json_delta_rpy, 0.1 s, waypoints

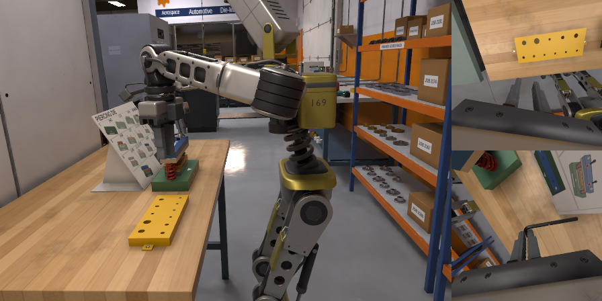R 448 -347 983, -23 14 -96, 93 -26 -26, 6. L 335 385 1083, 0 0 -100, -35 -94 0, 23. Base. Camera 133 1147 1283, 8 -96 -25, -100 -7 -4

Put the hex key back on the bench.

{"right": {"position": {"x": 4.0, "y": -43.7, "z": -20.4}, "rotation": {"roll": -11.3, "pitch": 0.5, "yaw": -6.5}, "grip": 0.00}, "left": {"position": {"x": 0.3, "y": -0.5, "z": 0.3}, "rotation": {"roll": 0.2, "pitch": 0.0, "yaw": -0.1}}, "base": {"forward": -1.0, "left": 0.0, "turn_left": 0.0}}
